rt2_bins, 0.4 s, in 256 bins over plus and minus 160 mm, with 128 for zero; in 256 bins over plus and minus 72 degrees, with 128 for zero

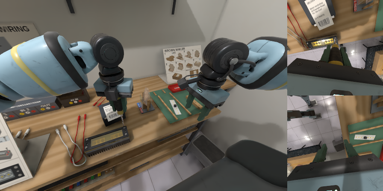R 354 -302 191, 0 0 -100, 100 -1 0, 55. L 466 -37 200, -1 0 -100, -42 -91 0, 29. Base. Head -21 39. Camera 194 -31 472, 72 -28 -63, -36 -93 0

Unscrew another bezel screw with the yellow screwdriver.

0 128 128 128 128 128 128 127 128 128 121 128 128 112 255 128 128 128 128 128
